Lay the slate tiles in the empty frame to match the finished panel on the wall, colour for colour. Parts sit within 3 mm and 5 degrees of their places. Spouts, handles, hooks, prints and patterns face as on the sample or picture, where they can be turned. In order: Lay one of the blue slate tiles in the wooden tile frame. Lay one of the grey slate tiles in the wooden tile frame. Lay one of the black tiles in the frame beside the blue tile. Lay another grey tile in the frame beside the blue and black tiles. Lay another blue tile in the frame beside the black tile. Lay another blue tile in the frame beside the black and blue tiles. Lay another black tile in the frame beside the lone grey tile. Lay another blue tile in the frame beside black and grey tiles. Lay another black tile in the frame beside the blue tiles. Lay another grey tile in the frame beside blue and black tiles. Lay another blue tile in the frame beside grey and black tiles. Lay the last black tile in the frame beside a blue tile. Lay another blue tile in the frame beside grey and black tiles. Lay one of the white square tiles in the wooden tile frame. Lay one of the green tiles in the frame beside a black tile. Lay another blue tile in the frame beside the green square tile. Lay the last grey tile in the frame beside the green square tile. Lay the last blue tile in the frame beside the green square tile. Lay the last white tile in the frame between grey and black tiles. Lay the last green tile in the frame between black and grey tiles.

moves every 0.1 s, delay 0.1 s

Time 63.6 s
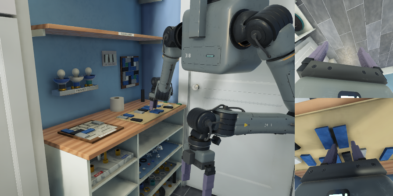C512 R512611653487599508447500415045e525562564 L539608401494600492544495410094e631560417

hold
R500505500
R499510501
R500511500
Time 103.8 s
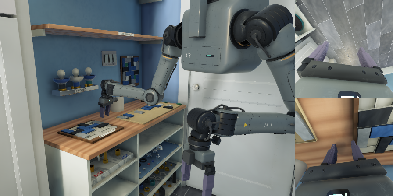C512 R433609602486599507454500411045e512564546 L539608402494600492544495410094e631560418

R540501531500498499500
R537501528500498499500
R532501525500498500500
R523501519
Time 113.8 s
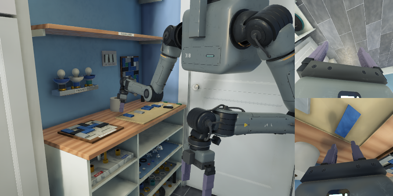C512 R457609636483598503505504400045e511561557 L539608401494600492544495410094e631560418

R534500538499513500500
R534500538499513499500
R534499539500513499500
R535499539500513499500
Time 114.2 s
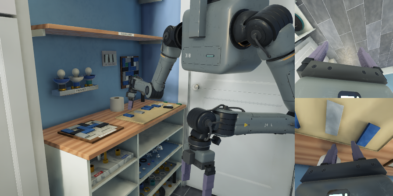C512 R472609653484599505485502401045e513557567 L539608401494600492544495410094e631560418

R535500538499513499500
R534500537499513500500
R531500534499513500500
R527501530499513499500
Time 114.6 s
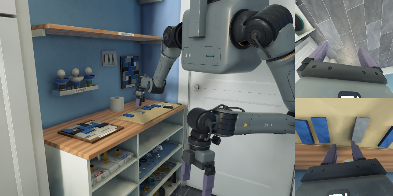C512 R487609670485599506466500406045e516551580 L539609402494600492543495410094e631560418

R520501523500511499500
R513501515500508500500
R507504507500504500500
R502506502
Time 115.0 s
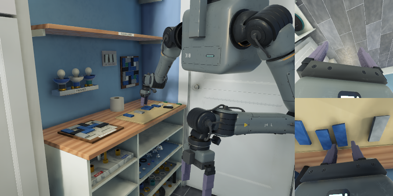C512 R495610679487599507452500412045e518546586 L539609402494600492544495410094e631560418

R500505499
R500502500
hold
hold
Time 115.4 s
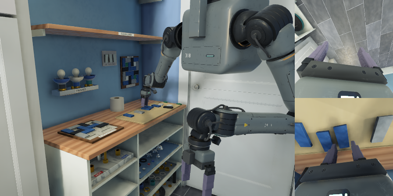C512 R495611679487599507452500412045e518546586 L539608401494600492544495410094e631560417

R500505500500501500500
R500510499
R501510499
R500509500e496497502
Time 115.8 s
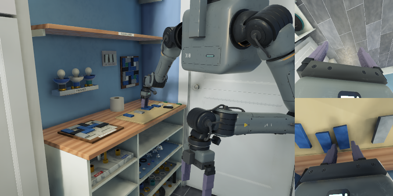C512 R495614679487599507451500413045e518546587 L539608401494600492544495410094e631560417

R500505501
hold
hold
R500501499500500500460
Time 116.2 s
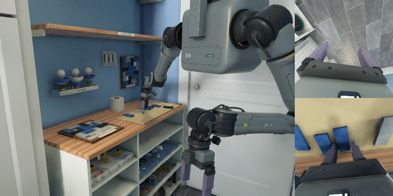C512 R495616679487599507451500413045e517545587 L539609402494600492543495410094e631560417

R500501499500500500460
R500500500500500500460
hold
R500499500500500500460
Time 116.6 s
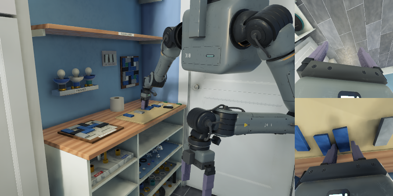C512 R495616679487599507451500413037e517545587 L539608401494600492544495410094e631560417

R500500500500500500490
R500500500500500500490
R500500500500500500490
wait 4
R500492500
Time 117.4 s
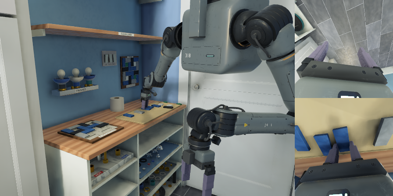C512 R496616679487599507451500413036e517545587 L539608402494600492544495410094e631560417

R499485500500499500500
R494484495500496500500
R488486489501492500500
R480490480501488500500
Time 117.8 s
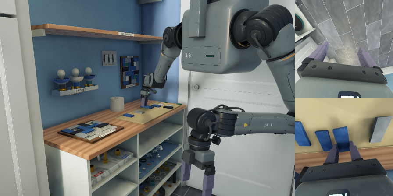C512 R494610677487599507455500411036e517547585 L539609402494600492544495410094e631560417

R473492472501485500500
R468495466501484501500
R464497463501484501500
R463499462501483501500
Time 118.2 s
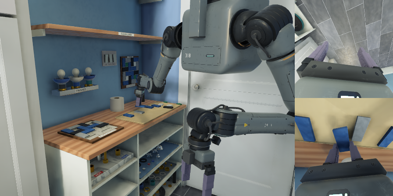C512 R479607662485599506480503402036e514555572 L539609401494600492544495410094e631560417

R463500463502484501500
R463500463502484500500
R462500462501484500500
R462500462501484501500
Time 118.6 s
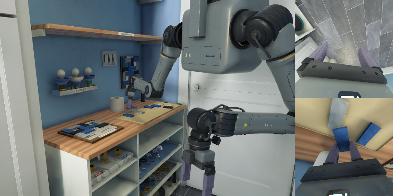C512 R463607646483598505504505400036e511559561 L539608401494599492544495410094e631560417

R463500462501484501500
R464500462501484501500
R463499462501483501500
R462500462501484500500
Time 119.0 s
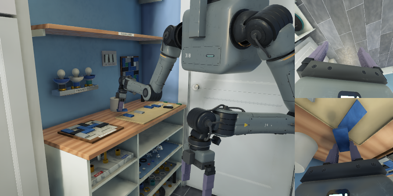C512 R448607631481598502526507404036e508561555 L539608401494600492544495410094e631560417

R463500462502484500500
R464500462502484501500
R463499462501484501500
R463500462501484501500
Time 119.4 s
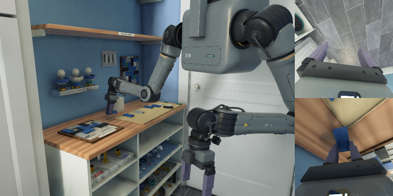C512 R432607614481598500549510413036e505561549 L539608401494600492544495410094e631560417

R463500463501484501500
R463500462501484500500
R463500463501484501500
R467501466502484501500
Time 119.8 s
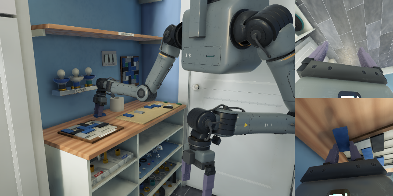C512 R413607595480598497571512430036e498559546 L539608401494600492543495410094e631560417

R472501470502484501500
R479502478501486500500
R485503485500490501500
R493505493500495501500
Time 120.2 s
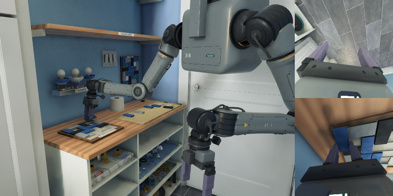C512 R403608585480598495583514447036e494556545 L539608402494600492543495410094e631560417

R499507497
R500505500
hold
hold
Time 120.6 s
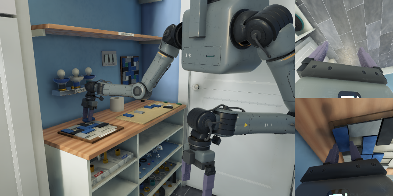C512 R403610584480598495584514448036e493556545 L539609401494600492544495410094e631560417

hold
R500502500500499500500
R500505500
R500506500
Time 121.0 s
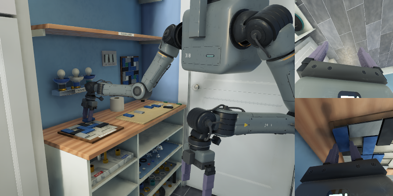C512 R403611584480598494584514448036e493556545 L539609402494600492544495410094e631560417

R500506500
R500506500
R500506500
R500504500
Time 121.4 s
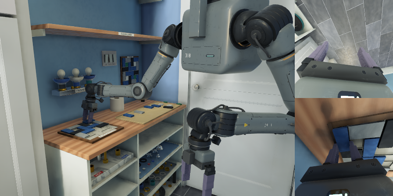C512 R402614584480598494584514448036e494556546 L539608402494600492544495410094e631560417

hold
hold
R500500500500500499510
R500500500500500499509
hold
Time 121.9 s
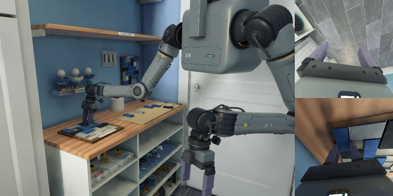C512 R402614584481598494584514448036e493556546 L539608402494600492544495410094e631560417

hold
hold
hold
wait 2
R500492500
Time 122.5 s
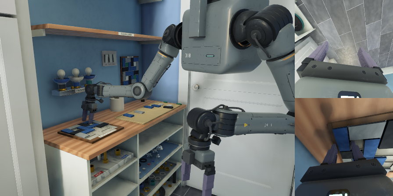C512 R402614584481598494584514448045e493556546 L539609402494600492544495410094e631560417

R502485499
R509483496
R516485494
R513492495
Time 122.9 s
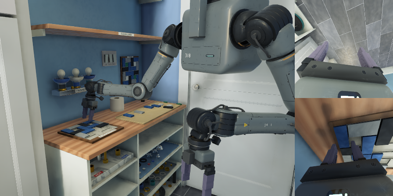C512 R405608583481598495584514448045e496558543 L539609402494600492544495410094e631560417

hold
hold
hold
hold
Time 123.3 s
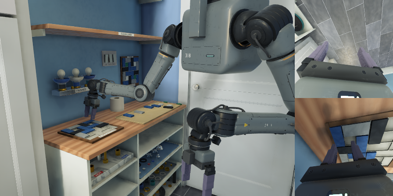C512 R407607582481598495584514448045e497558542 L539608402494600492543495410094e631560417

B494498502
B484493505
B473487509
B464481513
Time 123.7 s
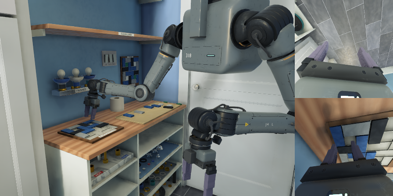C512 R408607583481598494585514449045e498558544 L541608403494599492544495410094e634560420

B455477516
B449475518
B445473519
B444472520
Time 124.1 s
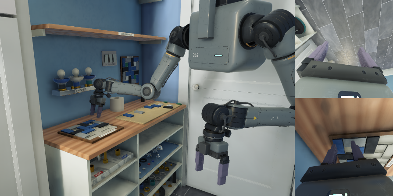C512 R417607594481598493587513453045e511558562 L560608422495600492549495413094e653560447

B445472520
R499499500 B447473519
B452475517
B459480515
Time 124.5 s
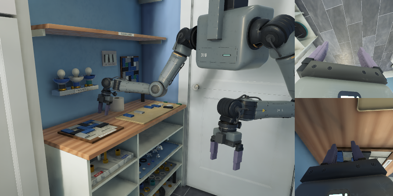C512 R427607607482598492590514459045e521558580 L579609443495600491554495416094e671560473

B467484512
B477489508
B488494504
hold
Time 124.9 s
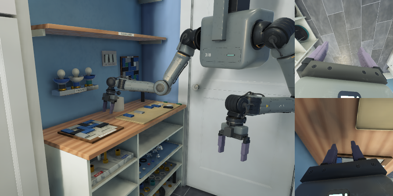C512 R432607614482598492591513462045e526558588 L589609456496600491557495418094e678560485

hold
hold
hold
hold
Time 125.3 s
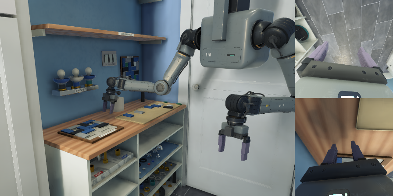C512 R431607613482598492591514462045e526558588 L589608455496599491557495418094e678560485

hold
hold
R506500504500504500500
R514500510499509500500
